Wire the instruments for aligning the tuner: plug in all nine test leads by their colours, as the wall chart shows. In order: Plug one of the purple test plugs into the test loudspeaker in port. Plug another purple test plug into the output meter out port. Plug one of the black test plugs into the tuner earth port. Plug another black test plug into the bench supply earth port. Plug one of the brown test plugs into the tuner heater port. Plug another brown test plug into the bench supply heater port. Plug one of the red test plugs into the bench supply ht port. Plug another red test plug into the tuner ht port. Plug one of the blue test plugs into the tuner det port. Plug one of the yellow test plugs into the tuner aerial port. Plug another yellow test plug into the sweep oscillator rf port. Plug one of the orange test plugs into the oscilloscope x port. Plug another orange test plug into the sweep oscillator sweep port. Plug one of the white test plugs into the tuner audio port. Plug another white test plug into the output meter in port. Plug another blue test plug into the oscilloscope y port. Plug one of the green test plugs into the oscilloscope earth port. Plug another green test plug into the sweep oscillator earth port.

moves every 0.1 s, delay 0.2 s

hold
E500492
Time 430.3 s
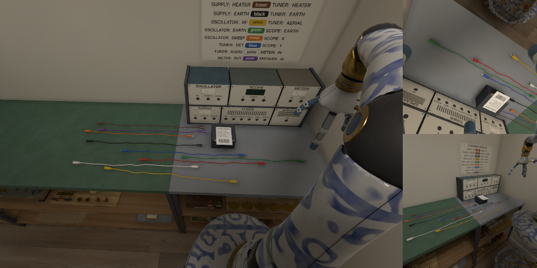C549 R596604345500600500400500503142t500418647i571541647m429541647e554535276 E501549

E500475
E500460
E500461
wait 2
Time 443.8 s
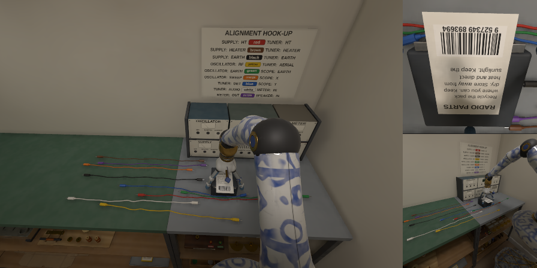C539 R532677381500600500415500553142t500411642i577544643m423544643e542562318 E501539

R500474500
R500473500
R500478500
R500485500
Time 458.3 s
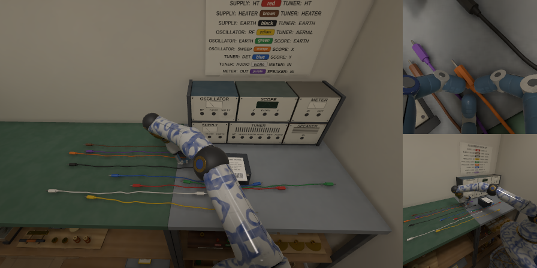C539 R492656397554584509417555488012t500486632i512507633m487506633e511593331 E501539

Ri500500499m505498500
Ri501501500m505499500
Rm506499500
Rm506499499
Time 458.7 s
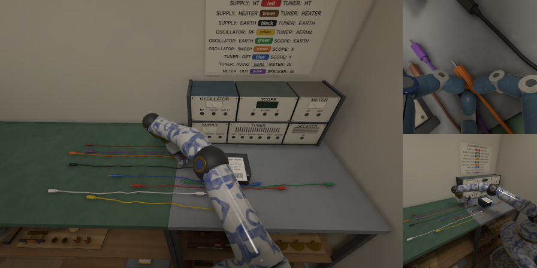C539 R492656397554583509417555488010t500485632i512506632m490504633e511593331 E501539

Rm506498499
Rt500501500i498499499m503500498
Rt500504498i495498497m506498495
hold
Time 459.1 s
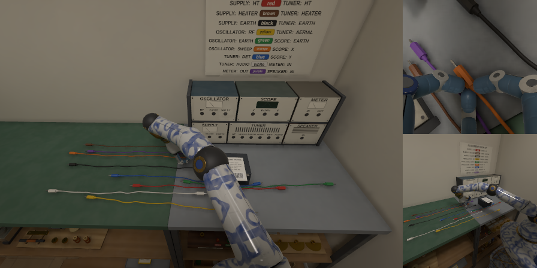C539 R492656397554583508417555488009t500484632i512506632m493502634e511594331 E501539

R501503500
Rt500503499i494497497m507498495
hold
Rt500503499i493497496m508498494
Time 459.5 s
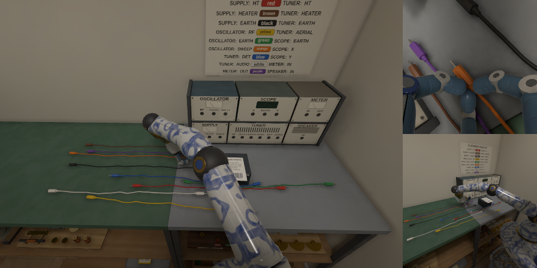C539 R492656397554583508417555488007t500487630i511506632m492502633e511594331 E501539

R500501498
R497496493500501500500
R493494488500502500500
R491496484500502500500t500502500i493497496m509497494
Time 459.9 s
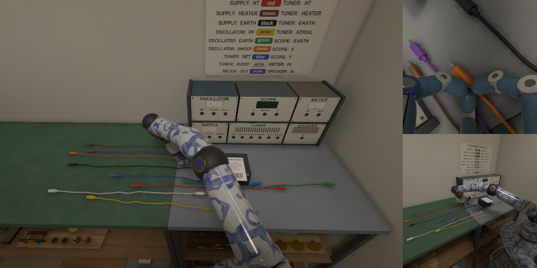C539 R492655395555583508417555488005t500489630i510505632m492502633e511592330 E501539

R492500484500503500500t500502500
R494502487
R495503491499502500500t500501500i494498497m507498495
Rt500498501i498500498m501502497
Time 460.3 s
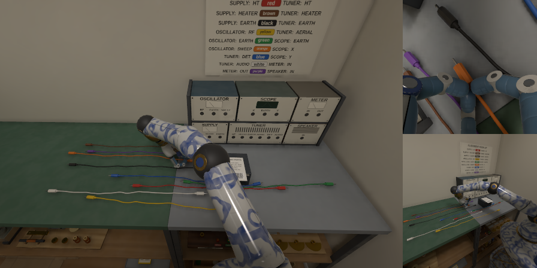C539 R488655389555583506417555491003t500490630i510504632m493501633e511589329 E501539

Rt500494502i503503500m495506499
Rt500493503i505504501m493507500
Ri506505502m492506501
Ri505504502m495503501
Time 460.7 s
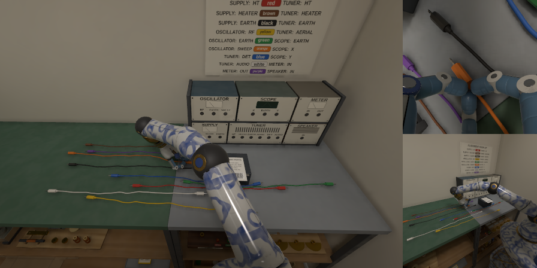C539 R488655388555583505417555492010t500485632i511506631m490506632e511590329 E501539

Ri504504501
hold
hold
hold
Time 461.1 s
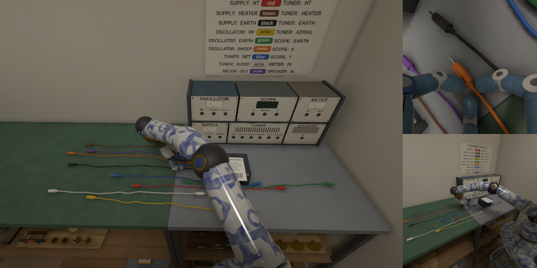C539 R488655388555583505417555492019t500483633i515508632m485509633e511590329 E501539

R500498500i502503502
R500495500
R500491500i501502502
R500488500i499499500
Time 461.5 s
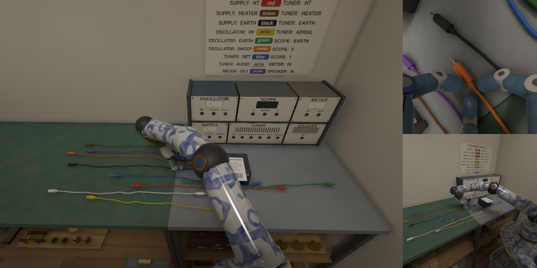C539 R488654388555583505417555492020t500483633i517510633m485509633e511589329 E501539

R500489499i498498499
hold
R501498500
hold
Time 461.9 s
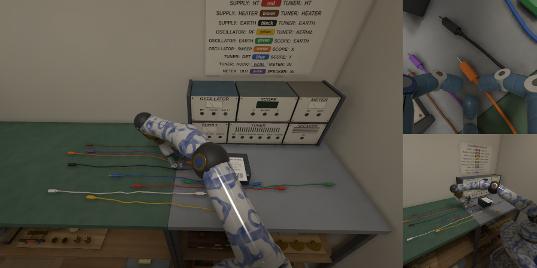C539 R488650388555583505417555492019t500483633i516509633m485509633e511588328 E501539

hold
R500491490500499500500
R503481482500498500500
R515474489500496500500
R528476504500494500500
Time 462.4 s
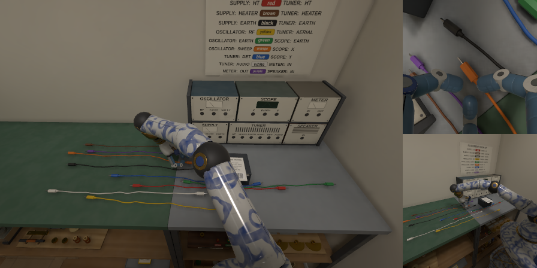C539 R488648385555583506417555491019t500483633i515509633m485509633e514582326 E501539

R536486522500494500500
R538498536500495500500
R533512541500495500500
R526520536500496500500
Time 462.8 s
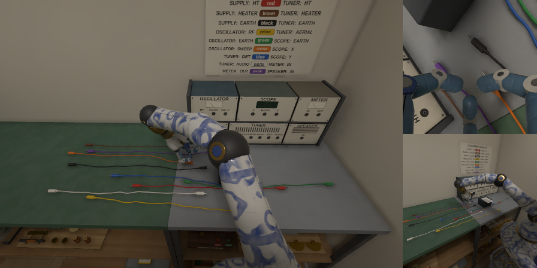C539 R500640390554583511418555485019t500483633i515509633m485509633e523576326 E501539

R515523526500497499500
R506522515
R501513506501499500500
R501504502
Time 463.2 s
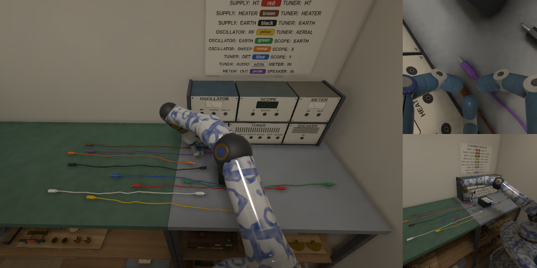C539 R510648404554583512419555480019t500483633i515509633m485509633e524585331 E501539

hold
hold
R505506499500498500500
R509512499500496500500
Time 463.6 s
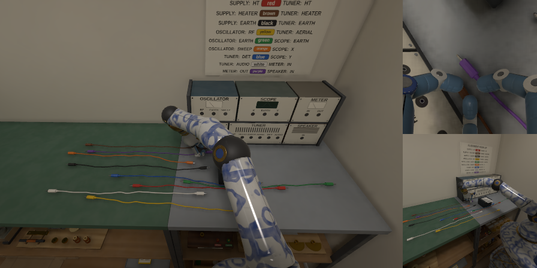C539 R510651405553583513419555480019t500483633i515509633m485509633e524585331 E501539

R507514499500496500500
R503512500
R501507500
hold
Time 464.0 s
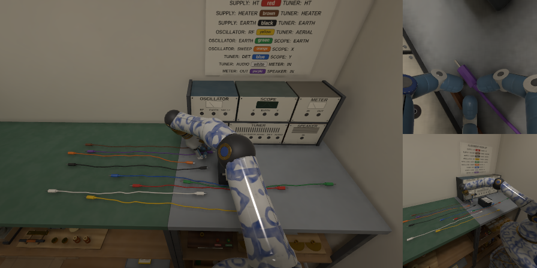C539 R512656404553583516420555476019t500483633i515509633m485509632e527584332 E501539

Rt500505500i496498501m504499501
Ri496499501
Rt500500499i496499500m504499500
Rt500498500i495498500m505497500
